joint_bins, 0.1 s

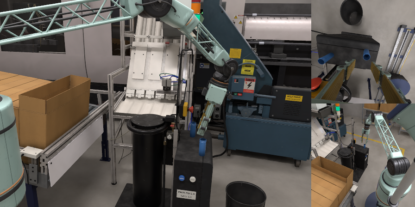R joints 53 73 57 10 63 31, 644 -732 749, 0 26 -96, -100 0 0, 66. Torso joints 167. Base. Camera -625 -716 1268, 94 17 -30, 18 -98 2

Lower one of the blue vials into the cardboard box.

130 131 123 128 131 127 95 128 128 128 128
